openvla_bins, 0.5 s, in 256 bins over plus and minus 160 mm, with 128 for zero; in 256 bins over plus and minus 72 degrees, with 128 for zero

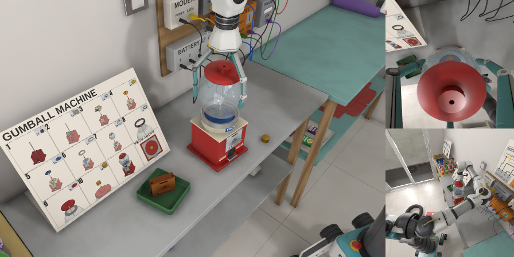R 83 -107 942, 0 73 68, 99 -9 10, 142, tips 0 -75 200, 68 41 200, -67 40 200. Base. Camera 802, 0 -74 -68

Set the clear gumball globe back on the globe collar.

128 136 136 128 128 128 186 128 128 128 127 130 127 128 129 128 128 128 128
